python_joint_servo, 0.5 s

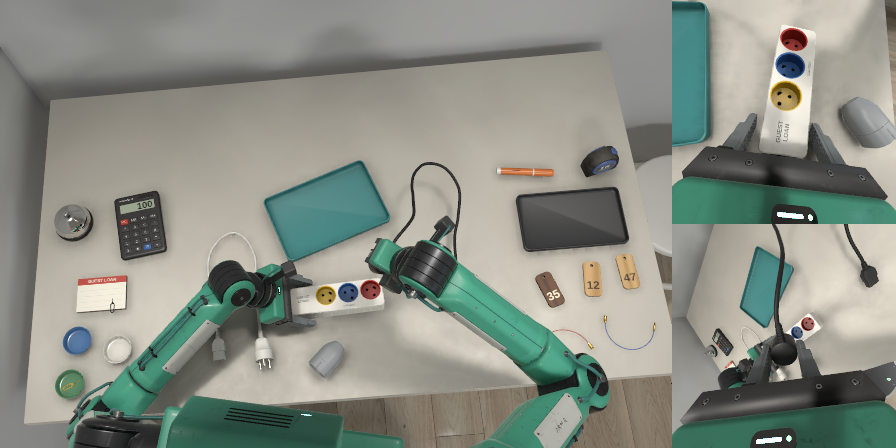R joints 42 30 -39 130 -124 102 88, 488 -90 243, 31 38 -87, -26 -85 -46, 36. L joints 10 25 -31 115 50 -77 145, 464 65 23, 14 -60 -79, -97 -24 1, 78. Torso joints 688. Camera 3 -156 1613, 37 11 -92, 14 -99 -6
right.servo_j([0.731, 0.529, -0.674, 2.276, -2.164, 1.773, 1.532])
right.gripper.move(0.036)
left.servo_j([0.173, 0.435, -0.544, 2.006, 0.875, -1.351, 2.527])
left.gripper.move(0.078)
torso.move(0.688)

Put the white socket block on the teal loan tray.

right.servo_j([0.731, 0.529, -0.675, 2.277, -2.165, 1.774, 1.533])
right.gripper.move(0.000)
left.servo_j([0.176, 0.444, -0.551, 2.008, 0.877, -1.343, 2.540])
left.gripper.move(0.048)
